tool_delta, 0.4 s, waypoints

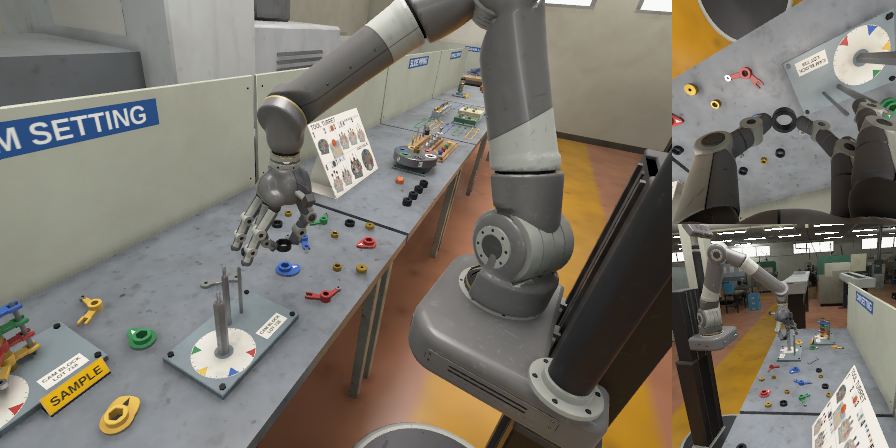R -78 444 688, 0 100 1, -83 1 -55, 31, tips 0 -28 176, 30 98 176, 0 26 178, -30 98 176. Base. Camera 1482, 4 50 87, 100 -9 0

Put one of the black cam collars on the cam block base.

R570636456499501506485t500507498i500500500m500490497r500500500 B500500500
